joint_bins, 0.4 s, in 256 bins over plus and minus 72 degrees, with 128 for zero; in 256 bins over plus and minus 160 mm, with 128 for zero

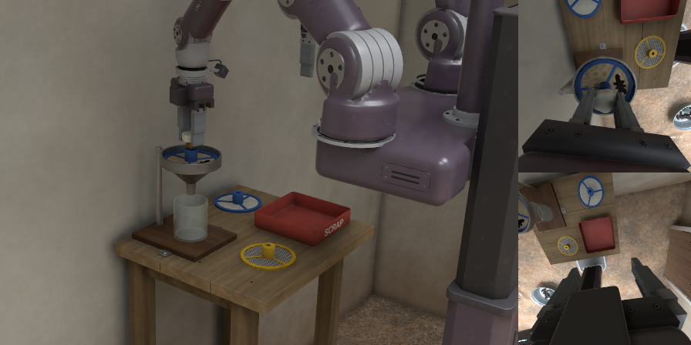R joints 11 5 23 112 0 40 -10, 378 -250 378, 1 0 -100, 0 -100 0, 94. L joints -21 51 14 70 0 44 94, 529 13 246, 0 1 -100, -96 29 0, 36. Torso joints 840. Base. Camera -432 1190 746, 52 -78 -36, -82 -57 4

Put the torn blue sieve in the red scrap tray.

128 128 128 128 128 128 128 255 128 129 128 126 128 129 214 2 128 128 128 128
